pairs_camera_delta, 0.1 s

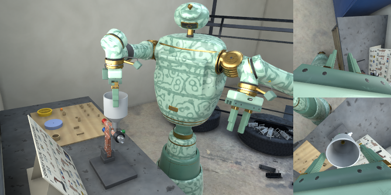R -119 0 881, -3 92 38, 14 38 -91, 110. L 302 105 778, -25 96 11, -94 -21 -27, 34. Base. Camera 708, 4 -93 -37

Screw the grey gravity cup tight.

R: position x=+0 y=+0 z=+0 rotation rx=+0.9 ry=-24.8 rz=-10.5 | L: position x=+0 y=+0 z=+0 | base forward=+0 left=+0 turn_left=+0.0
